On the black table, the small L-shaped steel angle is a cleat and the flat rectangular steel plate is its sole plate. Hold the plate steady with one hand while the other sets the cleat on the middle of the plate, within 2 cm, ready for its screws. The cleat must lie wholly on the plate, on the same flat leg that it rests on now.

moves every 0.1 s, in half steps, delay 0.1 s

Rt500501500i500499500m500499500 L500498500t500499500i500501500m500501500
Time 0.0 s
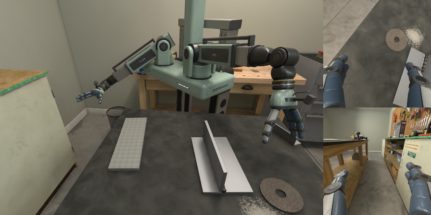C529 R380628499480507402402491519126t500425646i512574647m488574647e413610559 L591592357501590457407485466126t500575645i512426647m488426647e582541406

R500496490t500512500i500488500m500488500 L500498502t500488500i500512500m500512500
R504490476 L502498504i500512500m500512500
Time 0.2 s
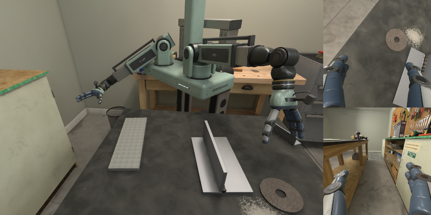C529 R380628499480507402402491519126t500426646i512573647m488573647e413610559 L591592357501590457407485466126t500574646i512427647m488427647e582541406

R510478450504496502500t500511499i500489499m500489499 L504498506t500489500i500511500m500511500
R518466426510490504500t500507499i500490499m500490499 L508500510t500493499i500511499m500511499
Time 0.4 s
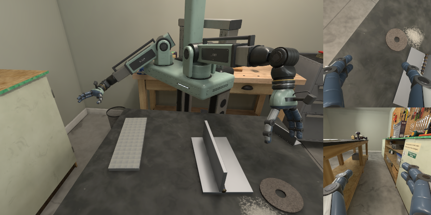C529 R380627496481507402402491519107t500437646i512561647m488561647e413609556 L592592357501590456407485466108t500563646i512438647m488438647e582541407

R524456404514486506500t500506500i500489500m500489500 L510500512502500498500t500494500i500511500m500511500
R532450392518484508500t500506500i500488500m500488500 L512500516504502498500t500494500i500511500m500511500
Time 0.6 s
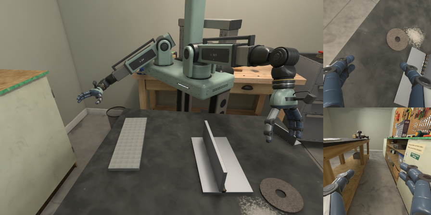C529 R382624490483510402402490516100t500440645i512557646m488557646e413607554 L592592358501590457407485467100t500560646i512443647m488443647e583541407

R540448388518482510500t500506500i500488500m500488500 L516500520504502498500t500494500i500512500m500512500
R548448388518482510500t500507500i500488500m500488500 L520500526504502498500t500493500i500512500m500512500
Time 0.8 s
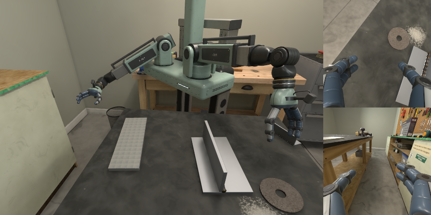C529 R384620481488515402401487510089t500444646i512550647m488550647e413601546 L594592359501591458407486467091t500557646i512449647m488449647e583541408

R556450390518482510500t500508500i500488500m500488500 L522500530504502496500t500492500i500512500m500512500
R562450394518482510500t500509500i500488500m500488500 L526500532506502496500t500491500i500512500m500512500
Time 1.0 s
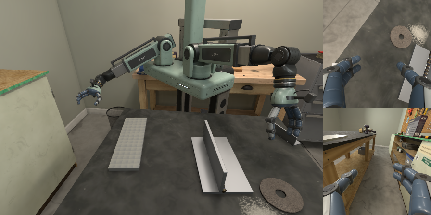C529 R389616471493520402401483504079t500447646i512543647m488543647e415595539 L595592361502591458406487467079t500553646i512457647m488457647e584541409

R568450398518482510500t500509500i500488500m500488500 L528502534508504494500t500491500i500512500m500512500
R574450402518482508500t500509500i500488500m500488500 L530502536508504494500t500491500i500512500m500512500
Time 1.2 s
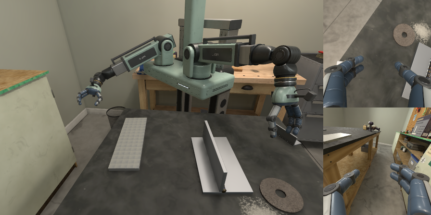C529 R394612462497525403402480498066t500453646i512536647m488536647e417589531 L598593364502592460406488468067t500548646i512463647m488463647e586540411

R582452406518482508500t500509500i500488500m500488500 L530502538508504494500t500491500i500512500m500512500
R588454412518484508500t500511500i500488500m500488500 L530502538506502496500t500489500i500505500m500505500
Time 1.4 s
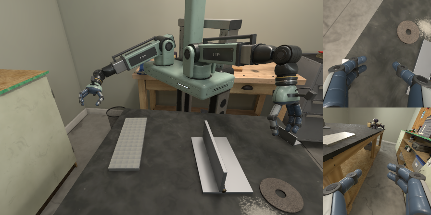C529 R401608454502531405403478491054t500458646i512529647m488529647e420583524 L600593367504592462405491469055t500542646i512470647m488470647e587540412

R594458418518484508500t500512500i500490500m500490500 L528504538506504496500t500488500i500505500m500505500
R600460422516484508500t500512500i500495500m500495500 L530504538506504496500t500488500
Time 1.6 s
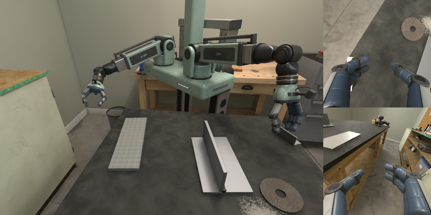C529 R408604446505536407404477485041t500464646i512522647m488522647e425578517 L603593371504593464405492469045t500536646i512474647m488474647e589540414

R604462428516482508500t500512500i500496500m500496500 L530504536508504496500t500498499i500503499m500503499
R608464432516482508500t500509500i500499500m500499500 L528506536508502494500t500491498i500509498m500509498
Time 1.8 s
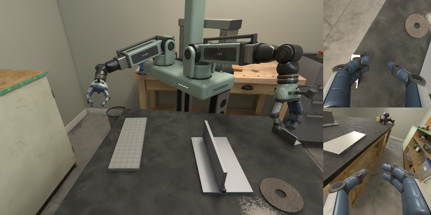C529 R417601440509541409405475480030t500472646i512519647m488519647e430573511 L606594374505594465405494471036t500529646i512476647m488476647e590540416

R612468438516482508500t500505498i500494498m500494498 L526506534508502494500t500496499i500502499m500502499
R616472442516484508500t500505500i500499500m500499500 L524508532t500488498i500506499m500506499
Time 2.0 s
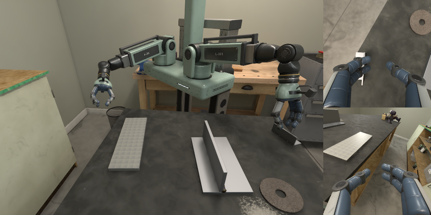C529 R429598432513547413408474472022t500478645i512517646m488517646e439566503 L609595378507594468404497471027t500525645i512481645m488481645e592541419

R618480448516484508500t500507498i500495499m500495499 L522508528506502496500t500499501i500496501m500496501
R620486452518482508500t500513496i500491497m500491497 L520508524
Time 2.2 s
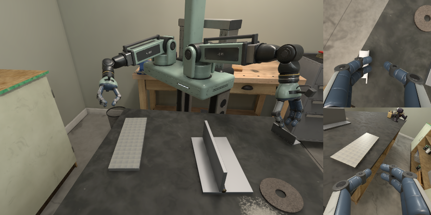C529 R437597429515550415409473468019t500480645i512516646m488516646e442564500 L610595379507595469404498471023t500522644i512481645m488481645e593541419

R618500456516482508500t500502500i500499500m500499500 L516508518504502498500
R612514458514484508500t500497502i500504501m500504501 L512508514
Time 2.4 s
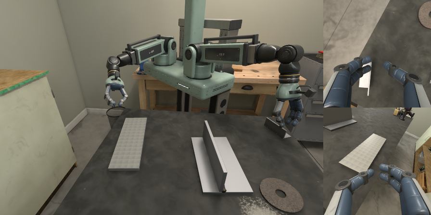C529 R447596425518555419412473462007t500487643i512511645m488511645e449561496 L612596381508595470404499472028t500523645i512478646m488478646e594542421

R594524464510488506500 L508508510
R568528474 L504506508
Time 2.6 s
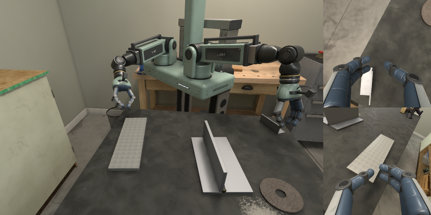C529 R457597421521559422414472457013t500484645i512514646m488514646e456560491 L613597383508595471404499472029t500524645i512477646m488477646e595542421

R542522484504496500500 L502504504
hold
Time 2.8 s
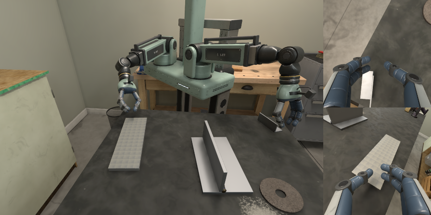C529 R462600419521560423415472455017t500482646i512516646m488516646e460561488 L614598383508595471404499472030t500524645i512477646m488477646e595543422

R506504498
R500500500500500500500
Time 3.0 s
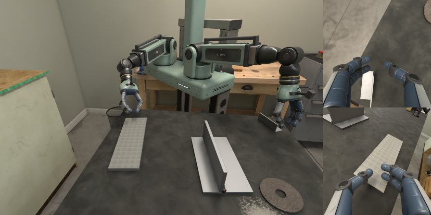C529 R464601418522561424415473454018t500482646i512517646m488517646e462561487 L614598383508595471404499472030t500524645i512477646m488477646e595543422

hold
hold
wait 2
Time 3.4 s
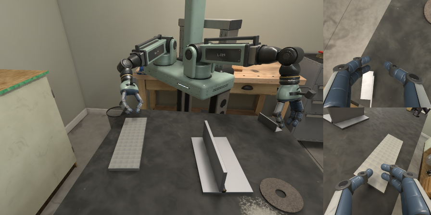C529 R464601418522561424415473454018t500482646i512517646m488517646e462562487 L614598383508595471404499472030t500524645i512477646m488477646e596543422

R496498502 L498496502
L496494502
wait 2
